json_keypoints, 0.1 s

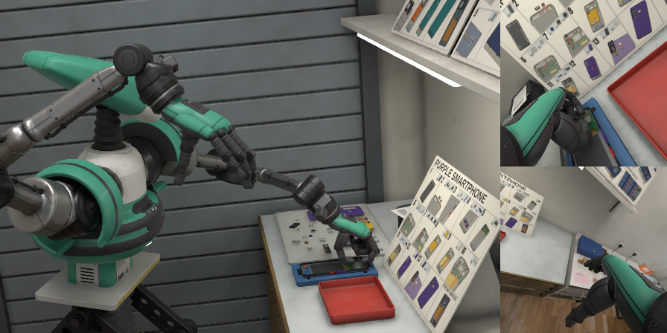R 415 -413 1301, 0 0 -100, 100 0 0, 96, tips 15 -12 123, 21 106 124, 4 106 125, -13 107 122, -28 104 102. L 538 242 873, 1 0 -100, -97 -25 -1, 5, tips 18 -33 106, 18 -62 107, 6 -44 73, -10 -41 64, -22 -40 57. Base. Camera 797 -1554 1650, -26 93 -27, 96 25 -9
{"right": {"points": [415.0, -412.8, 1420.8, 356.7, -412.7, 1301.0, 472.7, -412.7, 1300.6], "thumb": [14.9, -12.0, 123.1], "index": [21.1, 105.6, 124.2], "middle": [3.9, 106.3, 125.3], "ring": [-12.5, 106.7, 121.6], "little": [-28.1, 104.4, 102.2]}, "left": {"points": [536.4, 242.5, 993.5, 525.3, 238.7, 873.4, 549.8, 245.1, 873.6], "thumb": [17.7, -32.5, 106.1], "index": [18.0, -62.0, 107.4], "middle": [6.3, -43.6, 72.6], "ring": [-10.0, -40.6, 63.7], "little": [-21.7, -40.0, 57.3]}, "base": [0.0, 0.0, 0.000]}

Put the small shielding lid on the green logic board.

{"right": {"points": [415.0, -412.9, 1420.8, 356.7, -412.8, 1300.9, 472.7, -412.8, 1300.6]}, "left": {"points": [533.8, 241.8, 1006.1, 525.2, 238.8, 886.1, 544.6, 243.8, 886.2], "thumb": [17.8, -36.5, 106.0], "index": [18.8, -58.7, 107.3], "middle": [6.3, -43.7, 74.7], "ring": [-10.1, -40.0, 66.0], "little": [-20.8, -39.4, 59.2]}}
